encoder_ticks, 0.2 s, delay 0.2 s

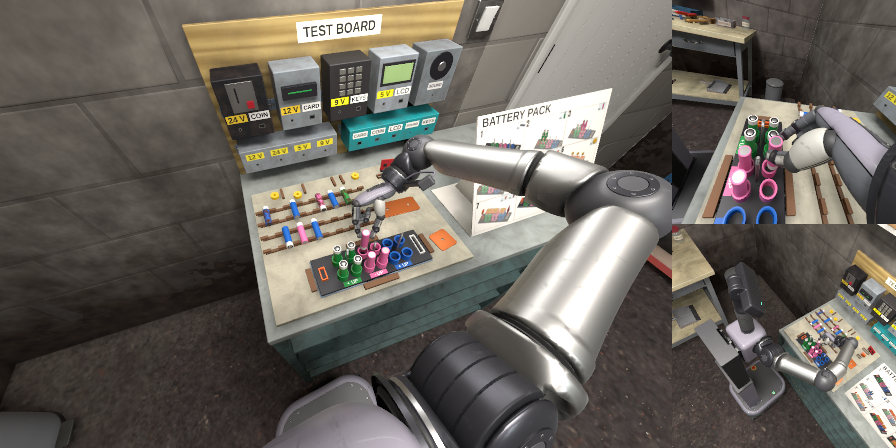R joints 147 69 18 100 -21 -73 -49, 376 -225 950, -52 31 -80, 50 87 1, 6, tips 13 25 105, 13 51 106, 6 37 57, -8 35 50. Torso joints 719. Base. Head -25 52. Camera 118 -34 1385, 56 -26 -79, -42 -91 0
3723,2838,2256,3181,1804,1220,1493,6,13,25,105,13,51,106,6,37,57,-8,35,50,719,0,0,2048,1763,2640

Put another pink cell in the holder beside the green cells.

3721,2842,2252,3184,1809,1223,1502,0,13,32,103,14,43,104,6,37,57,-8,35,50,719,0,0,2048,1763,2640
